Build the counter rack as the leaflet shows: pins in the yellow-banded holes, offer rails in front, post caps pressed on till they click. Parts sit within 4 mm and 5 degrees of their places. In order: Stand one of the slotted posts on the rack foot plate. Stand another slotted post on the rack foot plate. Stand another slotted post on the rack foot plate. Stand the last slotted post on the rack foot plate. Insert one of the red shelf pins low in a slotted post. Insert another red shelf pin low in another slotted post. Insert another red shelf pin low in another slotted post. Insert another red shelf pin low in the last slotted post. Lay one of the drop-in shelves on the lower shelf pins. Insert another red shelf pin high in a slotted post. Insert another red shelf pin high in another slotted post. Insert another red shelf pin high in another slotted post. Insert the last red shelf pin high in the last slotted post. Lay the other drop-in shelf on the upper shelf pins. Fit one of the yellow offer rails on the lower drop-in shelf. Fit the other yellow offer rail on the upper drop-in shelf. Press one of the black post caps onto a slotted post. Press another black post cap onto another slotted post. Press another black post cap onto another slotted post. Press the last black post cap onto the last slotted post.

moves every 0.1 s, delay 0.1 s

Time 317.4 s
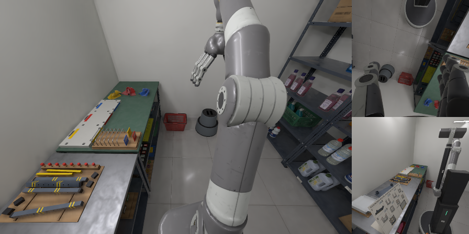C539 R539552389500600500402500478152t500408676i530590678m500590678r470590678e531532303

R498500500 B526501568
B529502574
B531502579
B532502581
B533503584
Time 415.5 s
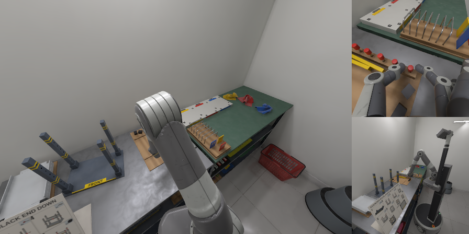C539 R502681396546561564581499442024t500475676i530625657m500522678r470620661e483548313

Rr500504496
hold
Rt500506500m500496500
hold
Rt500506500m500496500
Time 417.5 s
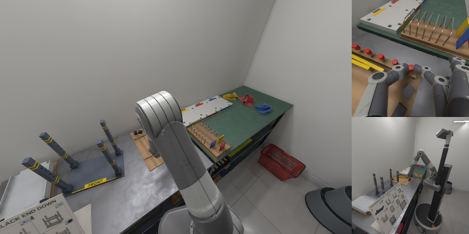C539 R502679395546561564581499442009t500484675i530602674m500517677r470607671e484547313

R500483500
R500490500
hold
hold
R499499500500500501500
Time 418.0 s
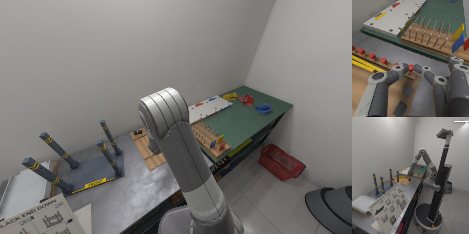C539 R502673395546562564581499442009t500484675i530599675m500517677r470608670e487543309

R496491500500500503500
R490484499499500505500
R480484499497498510500
R471488499496497515500
R469493499496498517500
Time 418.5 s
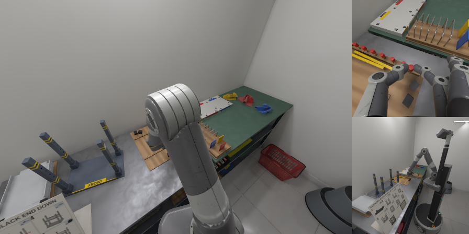C539 R495667395537568563582508443009t500484675i530599675m500517677r470608670e493538305

R467496499495497517500
R466498499495497518500
R466497499496497518500
R466497499496497518500
R466497499495497518500
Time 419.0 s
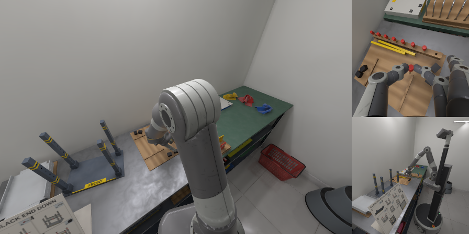C539 R476666394510580559578530445009t500484675i530599675m500517677r470608670e501534301

R465497499495496518500
R465497499496496518500
R465497498496496518500
R464496498496496518500
R463496499496497518500
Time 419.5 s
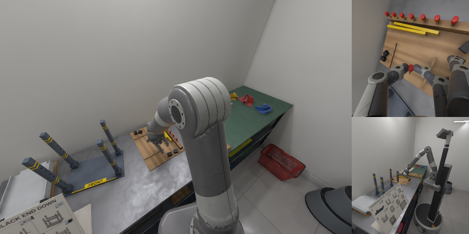C539 R456664394480583552568550446009t500484675i530599675m500517677r470608670e506533302

R463497499496497518500
R463499499496496518500
R464499499496496518500e496507514
R466500498496496518500e493508514
R466500497496496518500e495510518
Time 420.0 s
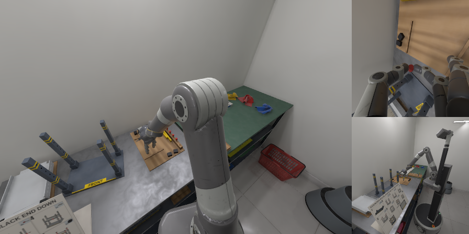C539 R434662393450575544552566446009t500484675i530599675m500517677r470608670e508536308

R468501499496497518500e497513522
R469502500496497518500
R466503497495497518500
R464503496496497516500
R468503495497498512500
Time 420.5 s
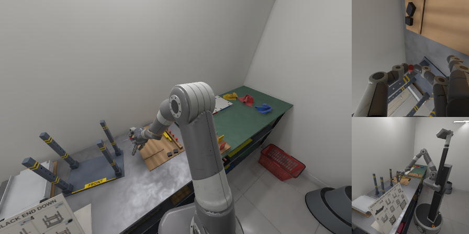C539 R415662392427558536531575442009t500485675i530599675m500517677r470608670e505543320

R475502493498499507500
R487501495
hold
R500500500
hold
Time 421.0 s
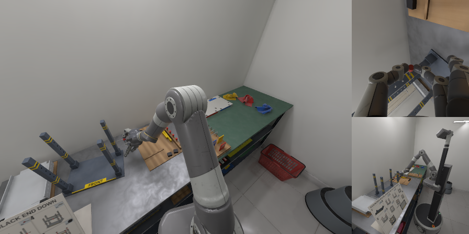C539 R407662390421552533525576441009t500485675i530599675m500517677r470608670e502547324

hold
R497499497500499501500
R494499495
R493500496500499500500
R493500497
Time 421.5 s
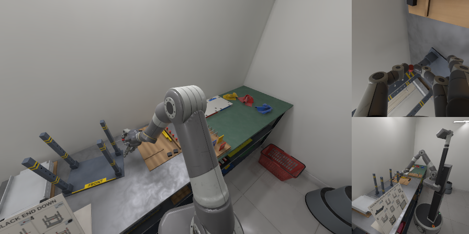C539 R405662388421551533526577441009t500485675i530599675m500517677r470608670e501547324

R494499497
R494499497
hold
hold
hold
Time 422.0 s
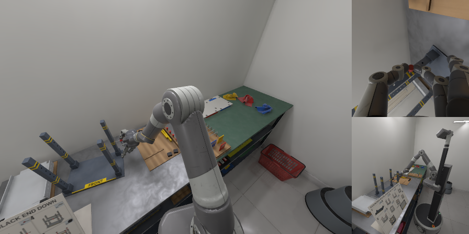C539 R402662387421552532526577441009t500485675i530599675m500517677r470608670e500547324

hold
R493500497
R486500495
R483500493
R486500494t500514494m500475489
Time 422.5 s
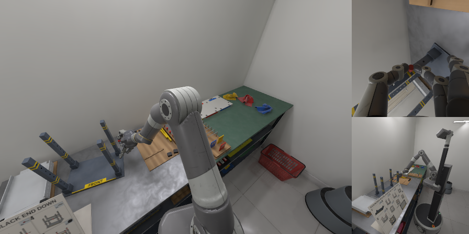C539 R398662386421551532526577441009t500485675i530599675m500517677r470608670e498548324

R492500496t500505498m500491497
Rt500499500m500501500
Rt500498500m500502500
Rt500497500m500503500
Rt500496500m500503500
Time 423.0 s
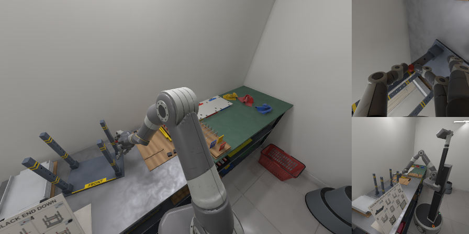C539 R395662385421552532526577441013t500482675i530599675m500519678r470608670e496548323

Rt500492500i500512492m500505500r500508494
Rt500494500i500515491m500503500r500512491
Ri500516490r500512491
Ri500514489r500509493
Ri500508494r500506495
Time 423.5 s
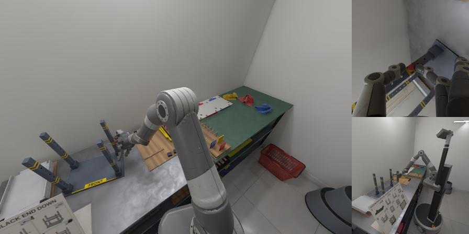C539 R395662385421552532526577441024t500475675i530616665m500523678r470619662e496548323

Rt500499500i500505496r500504496
R501500501i500505496
R508500503i500504496r500502498
R514499506
R512496507r500503497
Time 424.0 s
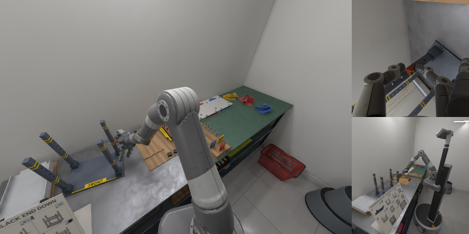C539 R397662385421552532526577441025t500475675i530623659m500523678r470621660e497548323

R506494507r500504496
R500491507
R496489507
R493492503
R492496500
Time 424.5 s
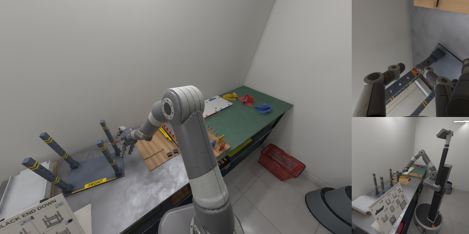C539 R398658389421551532526577441025t500474675i530624657m500523678r470621660e500547323

R492499498
R494499498
R497500498
R499499499m500501501
R506499502
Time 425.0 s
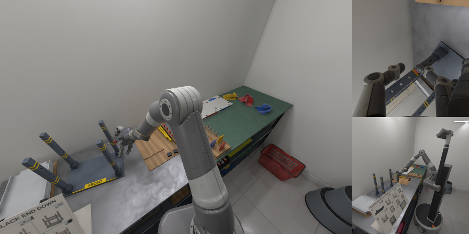C539 R396657388421552532526577441025t500474675i530624657m500523677r470621660e498547323

R514500505
R513500505
R505500502
hold
hold
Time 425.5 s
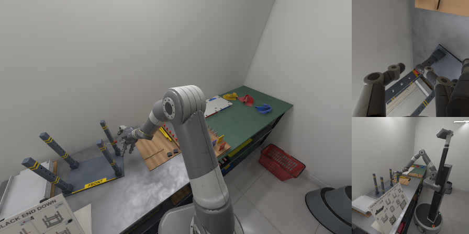C539 R400657390421552532526577441026t500474675i530624657m500524678r470621660e501546323

R509501503497504501500t500499500m500499499r500504496
R517501505493508501500t500502499i500499502m500494498r500503497
R520501505488511502500t500501501i500501500m500499500r500504496
R519501504484515504500t500502500i500499501m500496499r500504497
R518503503483517504500t500504499i500496503m500493498r500501499e513496499
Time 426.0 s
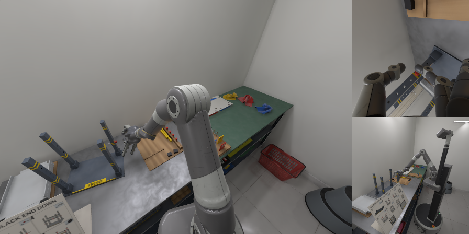C539 R407658392424554536515568428023t500475675i530624657m500521678r470620661e503545323

R516503502482517504500t500500501i500501499m500501500r500505496e512496499
R515502502482517504500t500499500m500504501r500503497e510496498
R513502501482517503500t500498501e510496498
R514502502482517503500i500501499e512497500
R515502503482518503500r500503497e515498501
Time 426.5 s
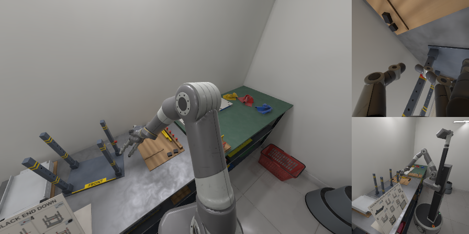C539 R415660393432562540483540410023t500476676i530625657m500522678r470622659e510543322

R516502503482517503500r500504496e519500504
R517502502482517503500e523502507
R519503503482517503500e527504510
R520503504481517503500
R521503505481516503500
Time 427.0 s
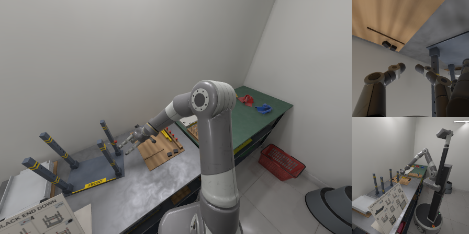C539 R425661395441571538451506413024t500475676i530625657m500523678r470622660e521543324

R522503504481516503500
R524502505481516503500
R524502505481516503500
R525503505481516503500e530514510
R525503505481516503500e528514509
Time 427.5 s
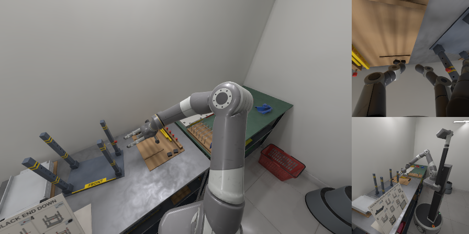C539 R438663397447580528427474437024t500475676i530625657m500523678r470622660e537548330

R526503505480516503500e524512507
R525503505480516503500
R525503505481516503500
R524503505481516503500
R524504504481516503500
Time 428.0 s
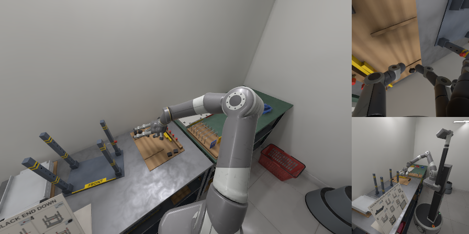C539 R452664399449585514415453476024t500475676i530625657m500523678r470622660e550554333

R524504504481516504500
R524503504481516504500
R524503504481516503500
R523503504481516503500
R523504504480516503500
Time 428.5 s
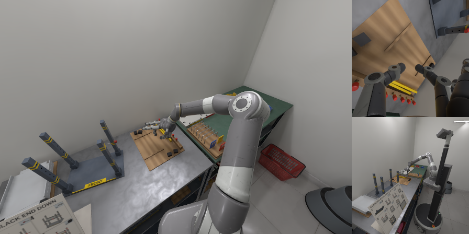C539 R465666401445584500418446522024t500475676i530625657m500523678r470622660e558559334

R524503505480516503500
R524503505481515504500
R524502505481515504500
R525502505481516503500
R524501505481516503500
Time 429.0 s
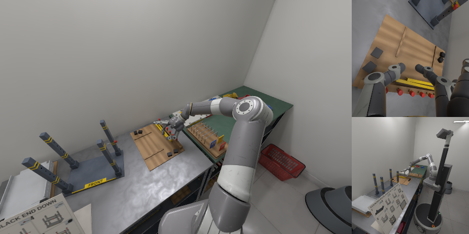C539 R479667403437577488435457563024t500475676i530625657m500523678r470622660e564565337

R524502505480516503500
R525502506480516503500
R525503506481516503500
R524505505481515503500
R522507505482514503500
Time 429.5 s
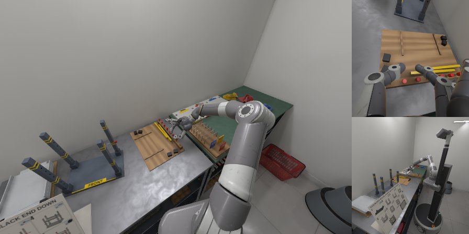C539 R492668406428567482462484591024t500475676i530625657m500523678r470622660e569571338

R517511504487510502500
R511513502492507501500
R505509501496504501500
hold
hold
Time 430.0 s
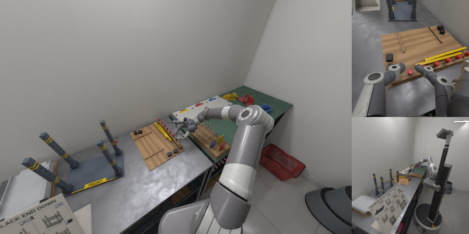C539 R499673407423561481476500597024t500475676i530625657m500523678r470622660e573577340

hold
R500507500
R500514500500499500500
R500515500
R500513500
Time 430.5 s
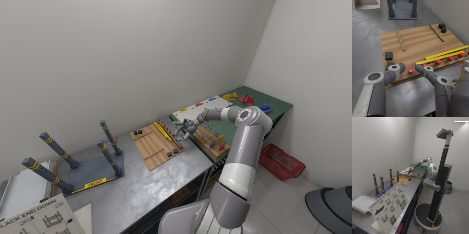C539 R499677407423561480475500597024t500475676i530625657m500523678r470622660e573579341

R500512499501500499500
R500510500
R500506500
R500502500
hold
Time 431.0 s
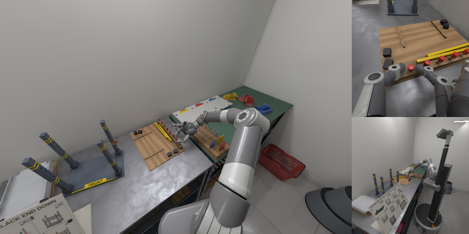C539 R499682407424562481475500597024t500475676i530625657m500523678r470622660e573582343

Rt500505500m500497501r500503497
Rm500496501
Rt500505500m500495500
Rt500505500m500494500
Rt500505500m500494500
Rt500505500m500498500
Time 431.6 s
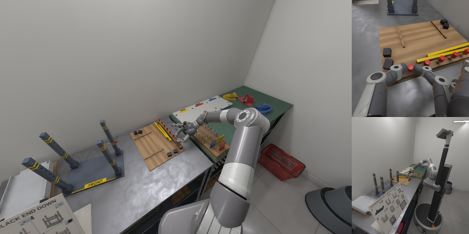C539 R499682407424562481475500597014t500480676i530625657m500518678r470621660e573582343

Rt500507497i500497502m500488495r500502498
Rt500515493i500493506m500476488r500499501
Rt500520489i500493506m500466481r500495504
Rt500520490i500492506m500467483r500493506
Rt500520491i500492506m500467483r500492506
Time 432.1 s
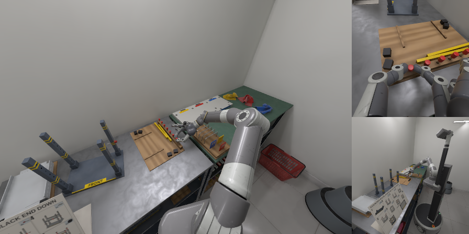C539 R499682407424562481475500597009t500484675i530619661m500516678r470619662e573582343

Ri500492506r500493505
Ri500492505r500495503
Ri500492505
R500498500i500492505r500501499
R500491500i500492505
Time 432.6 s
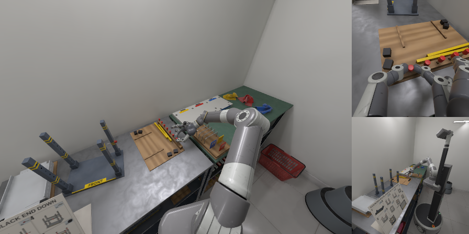C539 R499682407424562481475500597009t500484675i530607670m500516678r470604673e573582343

R500483500i500492504
R500480500
R500483499i500496502
R500490500i500497501
hold
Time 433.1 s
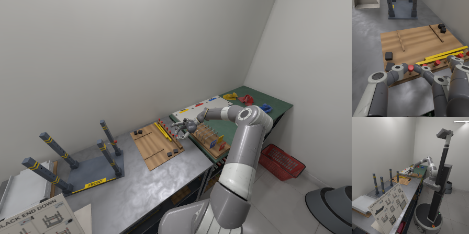C539 R499674407424562481475499597009t500484675i530597675m500516678r470603673e573577340

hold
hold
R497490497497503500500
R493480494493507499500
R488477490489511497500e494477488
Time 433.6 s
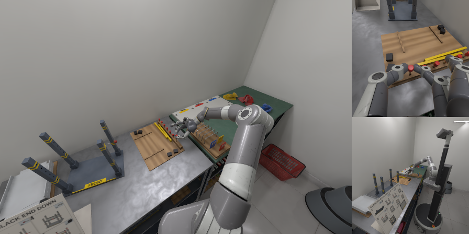C539 R498672407424562481477502597009t500484675i530595676m500516678r470603673e572576339

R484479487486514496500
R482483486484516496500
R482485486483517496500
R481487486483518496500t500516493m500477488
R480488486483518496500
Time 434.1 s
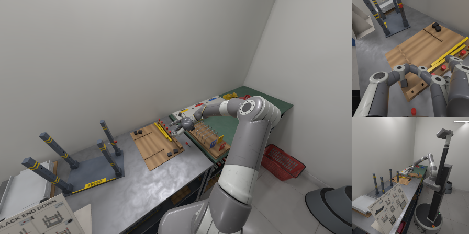C539 R490661401423563485505529596000t500489673i530595676m500506674r470603673e566562333

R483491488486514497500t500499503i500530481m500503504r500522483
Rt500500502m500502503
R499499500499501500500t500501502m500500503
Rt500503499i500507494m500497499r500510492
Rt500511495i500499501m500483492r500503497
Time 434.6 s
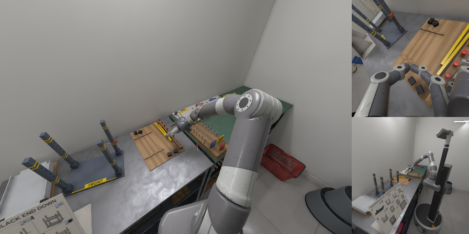C539 R483658396424564489525545586000t500488676i530623659m500509678r470618662e559554329

R500500500500500500500t500516492i500495505m500475487r500499501
Rt500510497i500495504m500482492
R500500500t500487506i500499501m500512505r500499500
Rt500452510i500504497m500546510r500502498
Rt500424501i500505496m500574504r500505496
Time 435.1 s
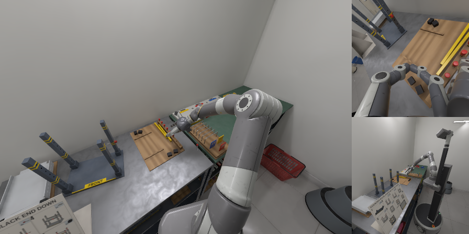C539 R483657396424564489525545585000t500488677i530619662m500507678r470620661e559554329

Rt500436497i500503497m500561499r500503497
Rt500459492m500538494r500505496
Rt500479493m500522493r500503497
Rt500488495
Rt500494497m500505497
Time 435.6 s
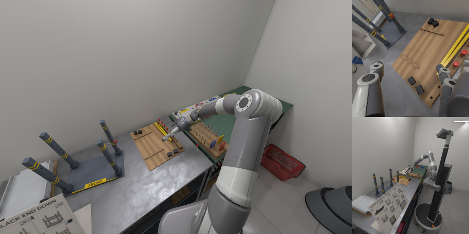C539 R483657396424564489525545586146t500414679i530624657m500584681r470623658e559554329

R504501500502497499500t500507498m500492498
R508504500504492498500t500510499m500489499
R513507501507487497500t500510499m500490499
R518509501509482495500t500509499m500489499
R521510500510479494500t500508500m500488500
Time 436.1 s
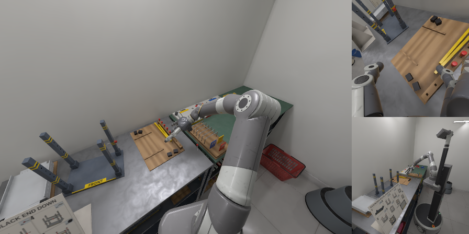C539 R487659396427566484516539591136t500419676i530624657m500578678r470624657e560556330

R521510500511479494500t500507500m500488500
R522510500511479494500t500507500m500487500
R522509500511478493500t500507500m500488500
R522509500511478493500t500507499m500488500
R523509499512479493500t500508499m500487500
